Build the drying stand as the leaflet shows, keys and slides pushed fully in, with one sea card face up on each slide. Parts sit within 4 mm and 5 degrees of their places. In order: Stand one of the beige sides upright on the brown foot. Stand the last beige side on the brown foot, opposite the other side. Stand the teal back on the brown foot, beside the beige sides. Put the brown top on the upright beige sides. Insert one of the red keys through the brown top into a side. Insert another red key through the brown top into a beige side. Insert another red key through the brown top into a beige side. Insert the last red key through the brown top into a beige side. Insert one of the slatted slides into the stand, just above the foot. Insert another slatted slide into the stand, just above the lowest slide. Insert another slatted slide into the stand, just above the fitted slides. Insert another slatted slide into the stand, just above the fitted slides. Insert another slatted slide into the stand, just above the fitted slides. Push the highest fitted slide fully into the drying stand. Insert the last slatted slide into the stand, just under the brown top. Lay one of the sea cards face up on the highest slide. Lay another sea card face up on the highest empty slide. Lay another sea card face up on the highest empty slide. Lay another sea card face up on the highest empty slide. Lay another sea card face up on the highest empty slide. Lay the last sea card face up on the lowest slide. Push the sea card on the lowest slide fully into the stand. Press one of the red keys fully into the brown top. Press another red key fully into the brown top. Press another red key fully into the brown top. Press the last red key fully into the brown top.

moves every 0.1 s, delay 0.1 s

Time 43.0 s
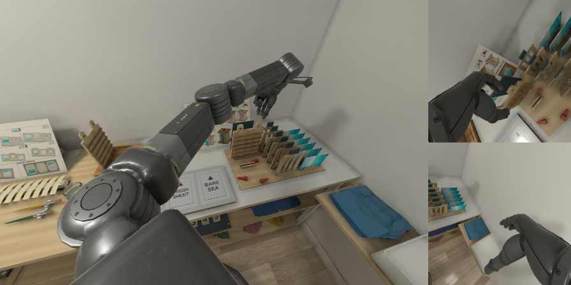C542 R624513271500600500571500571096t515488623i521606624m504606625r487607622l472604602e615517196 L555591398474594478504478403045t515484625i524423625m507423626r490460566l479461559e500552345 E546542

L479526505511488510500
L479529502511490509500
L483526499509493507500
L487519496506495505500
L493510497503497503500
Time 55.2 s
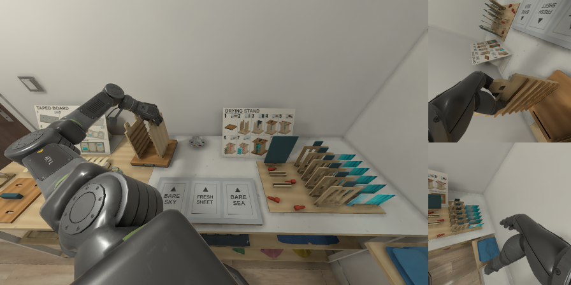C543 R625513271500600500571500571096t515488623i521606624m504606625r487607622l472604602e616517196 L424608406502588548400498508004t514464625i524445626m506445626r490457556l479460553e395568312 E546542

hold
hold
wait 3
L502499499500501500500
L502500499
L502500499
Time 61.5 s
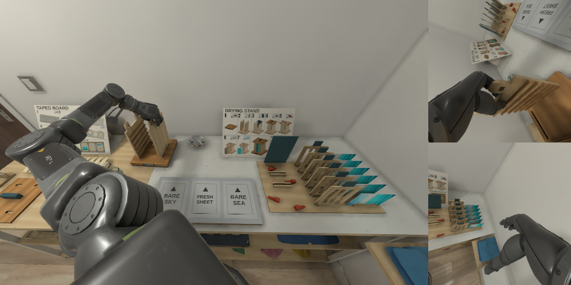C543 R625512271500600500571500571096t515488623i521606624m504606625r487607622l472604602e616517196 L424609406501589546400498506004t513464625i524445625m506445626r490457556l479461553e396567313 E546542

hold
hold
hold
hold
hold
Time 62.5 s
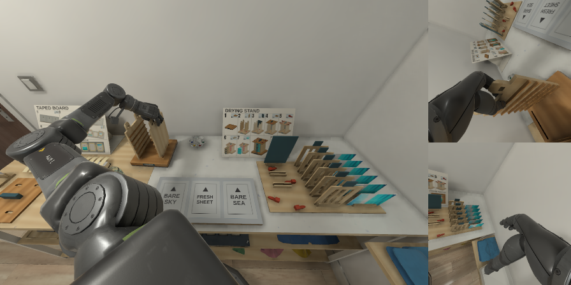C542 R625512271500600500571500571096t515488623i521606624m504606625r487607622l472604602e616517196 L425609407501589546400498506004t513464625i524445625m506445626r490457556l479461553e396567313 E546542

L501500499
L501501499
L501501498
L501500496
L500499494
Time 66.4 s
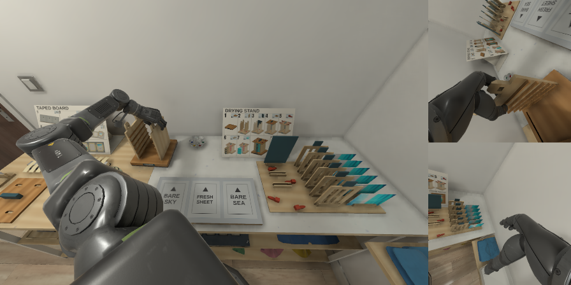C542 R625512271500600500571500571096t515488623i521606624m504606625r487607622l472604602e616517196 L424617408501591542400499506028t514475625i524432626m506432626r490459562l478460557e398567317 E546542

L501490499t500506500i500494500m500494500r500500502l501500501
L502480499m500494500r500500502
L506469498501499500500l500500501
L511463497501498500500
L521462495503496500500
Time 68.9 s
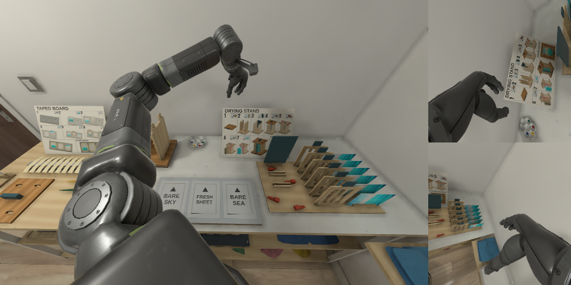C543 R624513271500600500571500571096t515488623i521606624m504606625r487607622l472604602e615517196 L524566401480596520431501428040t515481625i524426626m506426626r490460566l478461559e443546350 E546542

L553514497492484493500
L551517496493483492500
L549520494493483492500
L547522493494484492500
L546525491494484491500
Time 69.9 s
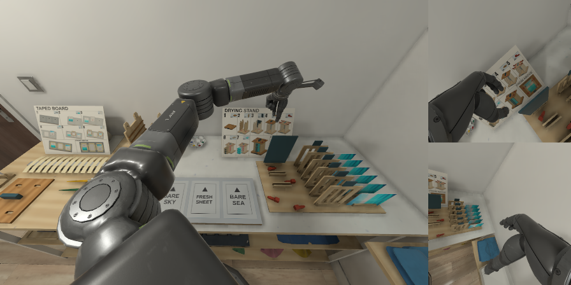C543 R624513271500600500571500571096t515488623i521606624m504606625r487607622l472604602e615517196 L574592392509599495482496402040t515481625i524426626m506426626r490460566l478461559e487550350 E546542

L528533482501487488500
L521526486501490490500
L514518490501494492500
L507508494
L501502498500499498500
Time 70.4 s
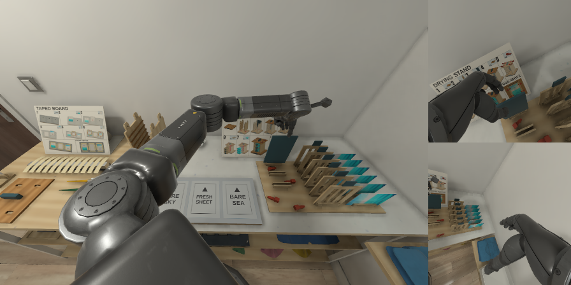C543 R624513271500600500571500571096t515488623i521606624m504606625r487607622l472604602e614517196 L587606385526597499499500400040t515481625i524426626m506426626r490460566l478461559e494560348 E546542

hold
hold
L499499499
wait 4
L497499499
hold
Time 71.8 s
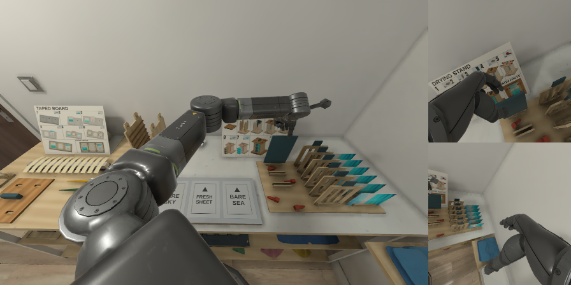C542 R624512271500600500571500571096t515488623i521606624m504606625r487607622l472604602e615517196 L586606385527596499499499400040t515481625i524426626m506426626r490460566l478461559e494561348 E546542

L500517500e502506498
L499520500t500494500i500506500m500506500e502507499
L499518500t500495500i500506500m500506500e503506499
L499513499t500495500i500506500m500506500
L499505499t500495500i500506500m500506500
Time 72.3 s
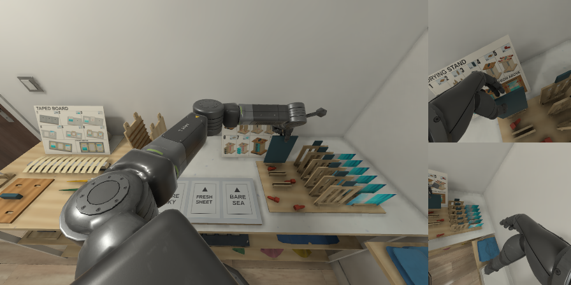C543 R624512271500600500571500571096t515488623i521606624m504606625r487607622l472604602e615517196 L586615385526597500500500400022t515472625i524435626m506435626r490460566l478461559e495563348 E546542

Lt500495500i500506500m500506500
L499499499t500495500i500506500m500506500
Lt500495500i500506500m500506500
Lt500495500i500507500m500506500
Lt500494500i500507500m500506500
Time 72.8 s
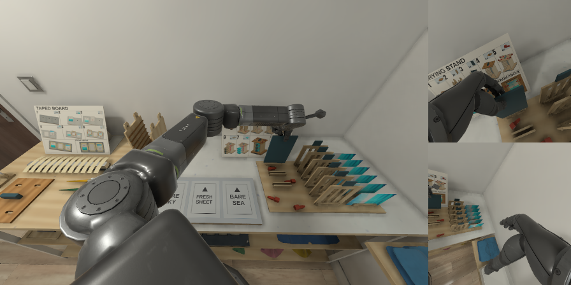C542 R624512271500600500571500571096t515488623i521606624m504606625r487607622l472604602e615517196 L586616385526597500500500400006t515464625i524444626m506444626r490460566l478461559e495564348 E546542

Lt500498499i500502499m500501499
Lt501492497i499503498m500503498r500500499
Lt502486495i498505497m499505497r500500497l501500498
Lt502484494i498507497m499506496
Lr500500497l501499497
Li498508497m500507497r500500497
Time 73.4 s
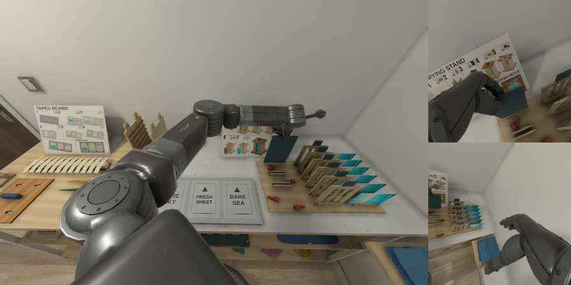C543 R624512271500600500571500571096t515488623i521606624m504606625r487607622l472604602e614517196 L586616385526597500500500400001t515462624i524446626m506446625r490460564l479460557e495564348 E546542

L499497499r500500497l500500498
L499489499r500500497l500500498
L499480499
L498472500r500500497l500499498
L497469500
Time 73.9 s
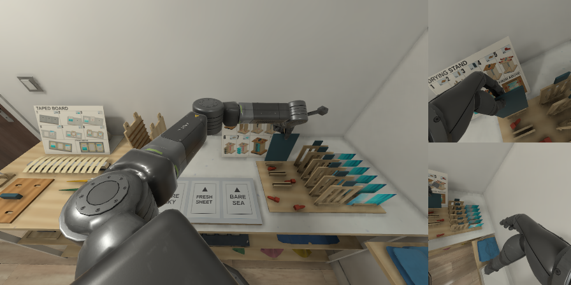C543 R624512271500600500571500571096t515488623i521606624m504606625r487607622l472604602e614517196 L586610385526597500500500400001t515462624i524446626m507446626r490460559l479460554e494561348 E546542

L491470502500501500500
L483474504500503501500m499507496r500499498l500499498
L473473506500504501500
L469472507500505501500
L472474507500505501500r499499499l500500499e475488507
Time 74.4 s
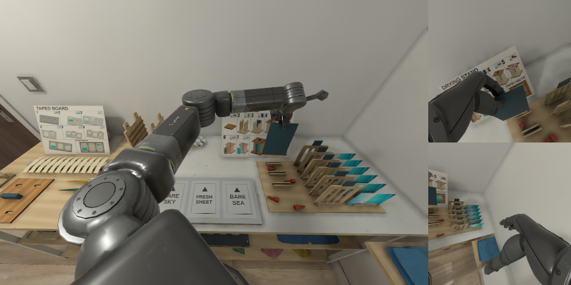C543 R624512271500600500571500571096t515488623i521606624m504606625r487607622l472604602e614517196 L577596387525597499495501400001t515462624i524446626m507446625r491459557l478458551e485556351 E546542

L480481504e482489503
L490489501500502500500
L496498499r500498500
hold
hold
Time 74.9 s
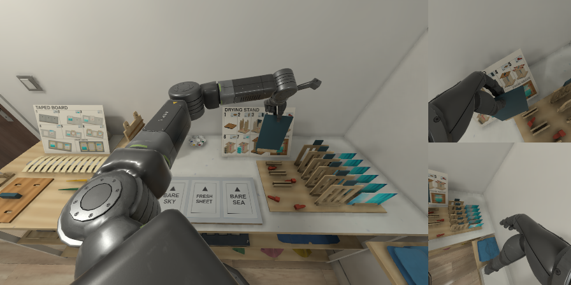C543 R624511271500600500571500571096t515488623i521606624m504606625r487607622l472604602e614516197 L572590389524597498491501400001t515462624i524446626m506446625r490457556l478458551e479552352 E546542

hold
hold
B498502501
B493509505
B486518511
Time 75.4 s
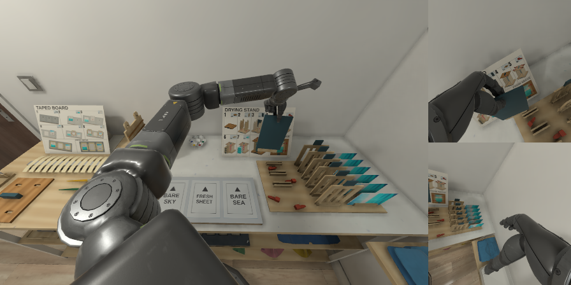C542 R624512271500600500571500571096t515488623i521606624m504606625r487607622l472604602e613516197 L572590389524597498491500400001t515462624i524446626m507446625r490457556l478458551e478552352 E546542

L494498501 B479527518
B472535523
B466543527
B461548531
B458551534
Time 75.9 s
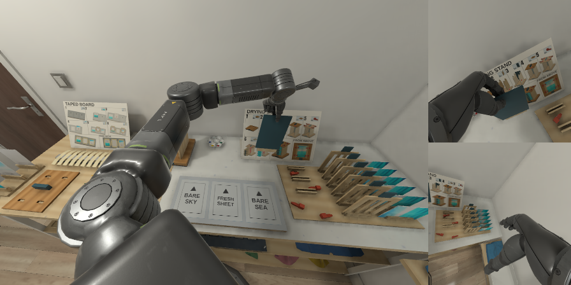C543 R623511271500600500571500571096t515488623i521606624m504606625r487607622l472604602e613516196 L571590389524597498491500400001t515462624i524446626m507446625r490457556l478458551e478552352 E546542

B458552534
B457553534
B459551533
B462546530
B466542527
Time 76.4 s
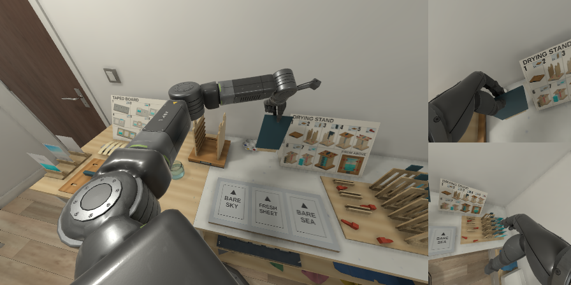C543 R624511271500600500571500571096t515488623i521606624m504606625r487607622l472604602e618516194 L572590389524597498491500400001t515462624i524446626m506446625r490457556l478458551e485552352 E546542

B472535522
B479527517
B487517511
B494507506
hold
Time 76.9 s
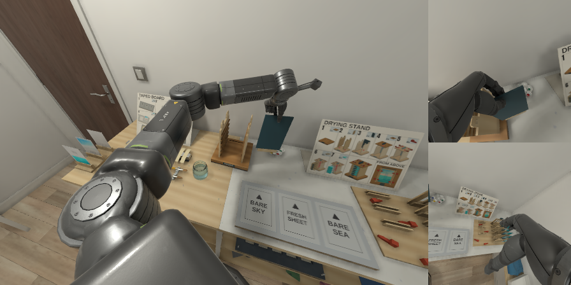C543 R625511271501600500571500571096t515488623i521606624m504606625r487607622l472604602e617517196 L573590389524597498491500400001t515462624i524446626m506446625r490457556l478458551e483552352 E546542

hold
hold
hold
hold
hold
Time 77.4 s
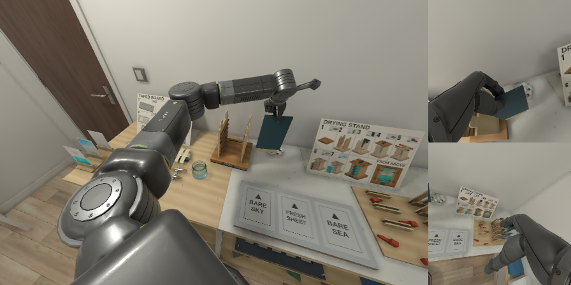C543 R624512271500600500571500571096t515488623i521606624m504606625r487607622l472604602e614516197 L572590389524597498491500400001t515462624i524446626m506446625r490457556l478458551e479552352 E546542

hold
hold
hold
hold
hold
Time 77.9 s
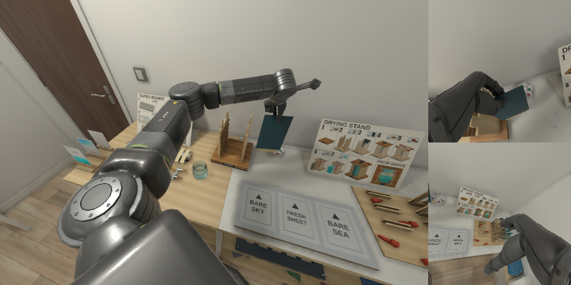C543 R624512271500600500571500571096t515488623i521606624m504606625r487607622l472604602e614516197 L572590389524597498491500400001t515462624i524446626m506446625r490457556l478458551e479552352 E546542

hold
hold
hold
hold
Re502497498 L499493506501501499500e500495500
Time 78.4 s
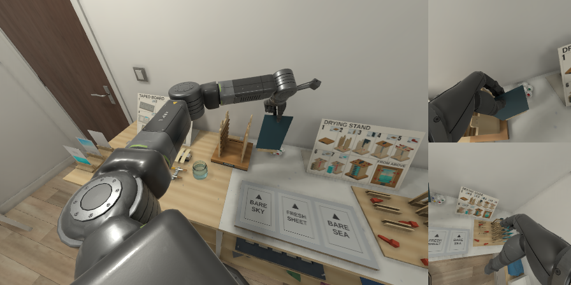C543 R624511271500600500571500571096t515488623i521606624m504606625r487607622l472604602e614516197 L572590389524597498491500400001t515462624i524446626m506446625r490457556l478458551e479552352 E546542

L499488515502503499500
L500486528505506498500
L500491537508508497500
L501495542512510496500
L500501540514510496500
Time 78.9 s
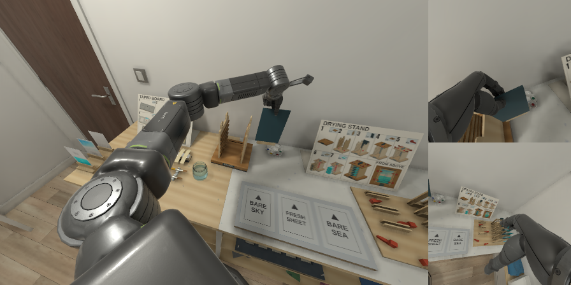C542 R624513271500600500571500571096t515488623i521606624m504606625r487607622l472604602e615517196 L572587402527596504482509402001t515462624i524446626m506446625r490457556l478458551e479553352 E546542

L495500533514510496500
L488497526512509496500
L476494523508507498500e476501503
Re500499500 L465497523503505500500e475498502
L458505525497502502500
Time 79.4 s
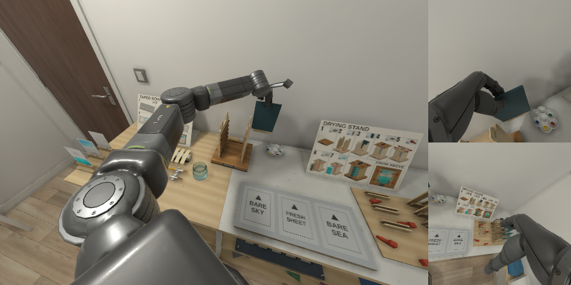C543 R624514271500600500571500571096t515488623i521606624m504606625r487607622l472604602e615518195 L564588419533593517468528410001t515462624i524446626m506446625r490457556l478458551e469556353 E546542

L457517525492500504500
L459524525490498505500
L463529523490497506500
L469529519491497506500
L476525514492498505500
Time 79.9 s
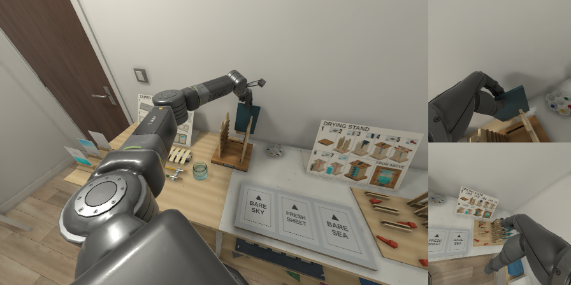C543 R624513271500600500571500571096t515488623i521606624m504606625r487607622l472604602e615517196 L546599430525597504468512406001t515462624i524446626m506446625r490457556l478458551e466558353 E546542

L485522508495498503500
L493519503
L498511500
hold
hold
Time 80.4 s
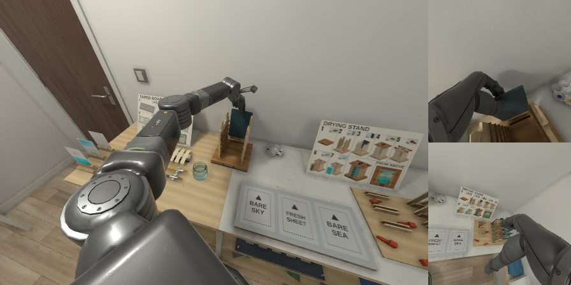C543 R624513271500600500571500571096t515488623i521606624m504606625r487607622l472604602e615517195 L540609434522598498470505405001t515462624i524446626m506446625r490457556l478458551e468562353 E546542

hold
hold
hold
L501497497
hold
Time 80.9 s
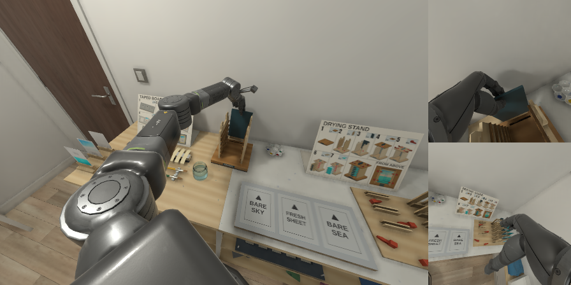C543 R624513271500600500571500571096t515488623i521606624m504606625r487607622l472604602e615517196 L540609434522598498470505405001t515462624i524446626m506446625r490457556l478458551e468562353 E546542

hold
hold
Ll501501501
hold
hold
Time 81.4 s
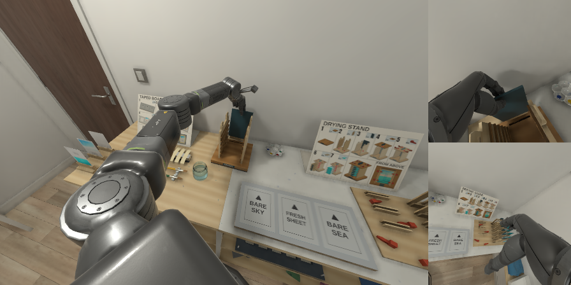C543 R624513271500600500571500571096t515488623i521606624m504606625r487607622l472604602e615517196 L540609434522598498470505405001t515462624i524446626m506446625r490457556l478459551e468562353 E546542

Ll501501501
hold
Ll501501501
hold
hold
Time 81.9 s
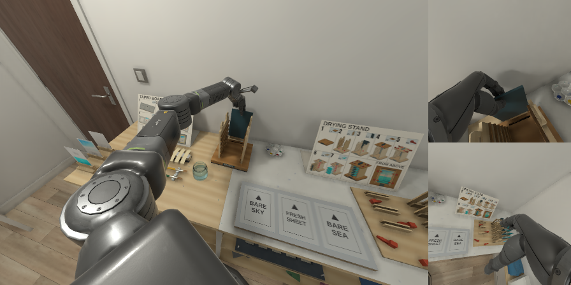C543 R624513271500600500571500571096t515488623i521606624m504606625r487607622l472604602e615517196 L540609434522598498470505405001t515462624i524446626m506446625r490457557l479460552e468562353 E546542

hold
L499498497
L498499496
L497500494
L497500493
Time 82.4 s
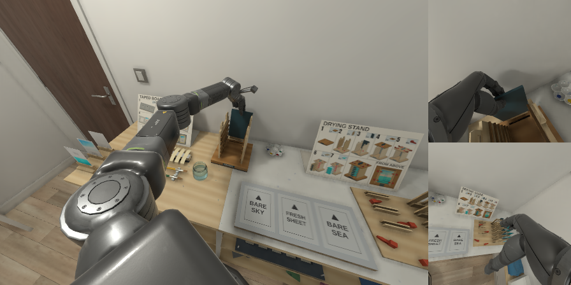C543 R624513271500600500571500571096t515488623i521606624m504606625r487607622l472604602e615517196 L540609433522598498470505405001t515462624i524446626m506446625r490457557l479460552e467563353 E546542

L497500493
L497500493
L497501493e495498501
Le496496500
hold
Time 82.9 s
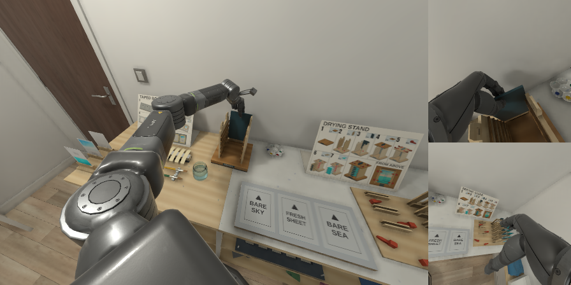C543 R624513271500600500571500571096t515488623i521606624m504606625r487607622l472604602e615517196 L538611430521598498470505405001t515462624i524446626m506446625r490457557l479460552e463563353 E546542

hold
hold
L500500499
L500502498
L502501497
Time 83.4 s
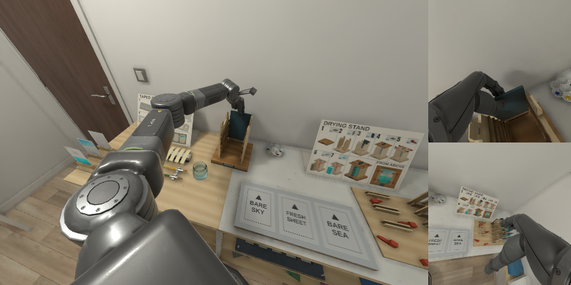C543 R624513271500600500571500571096t515488623i521606624m504606625r487607622l472604602e615517196 L538610430522598498470505405001t515462624i524446626m506446625r490457557l479460552e463561353 E546542

L503499497
L504499497
L503499497
L502499498
hold
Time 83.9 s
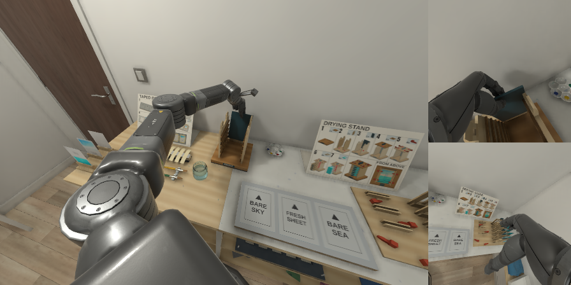C543 R624513271500600500571500571096t515488623i521606624m504606625r487607622l472604602e615517196 L540611430522598498470505405001t515462624i524446626m506446625r490457557l479460552e464562353 E546542

L499500499
L499501498
L497502498499500499500
L495502498
L494502499500500498500
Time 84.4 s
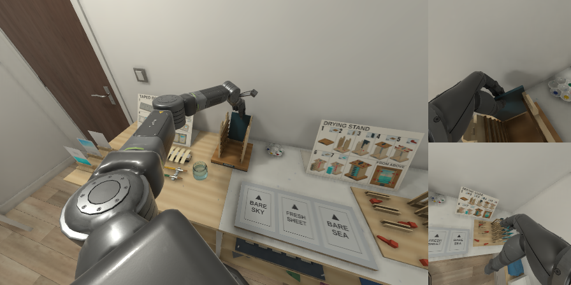C543 R624513271500600500571500571096t515488623i521606624m504606625r487607622l472604602e615517196 L539612430522597497470504405001t515462624i524446626m506446625r490457557l479460552e464562353 E546542

L495502499500500498500
L496502498499500498500
L496503498
L497503498
L498504498
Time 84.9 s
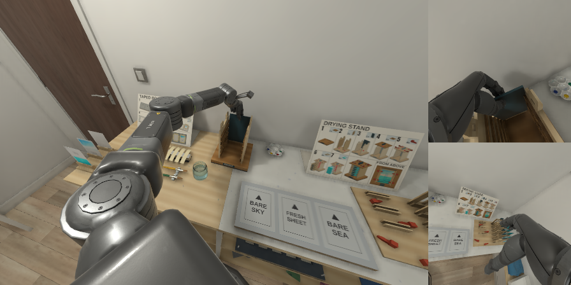C543 R624513271500600500571500571096t515488623i521606624m504606625r487607622l472604602e615517196 L537615430525597496470504405001t515462624i524446626m507446625r490457557l479460552e461564353 E546542

L499504498500500499500
hold
L500499499
hold
hold
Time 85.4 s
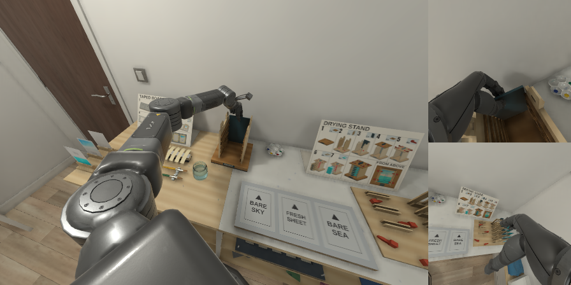C543 R624513271500600500571500571096t515488623i521606624m504606625r487607622l472604602e615517196 L537616430526597496470504405001t515462624i524446626m507446625r490457557l479460552e461565353 E546542

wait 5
L500499498
hold
hold
L500500498t502487496m499506497l500501501
L500501498t501494498i499503499m500503499
Lt500501500i500499500m500499500l500499500
Lt500501500l500499500
Lt500501500i500498500m500498500
Lt500502500i500498500m500498500
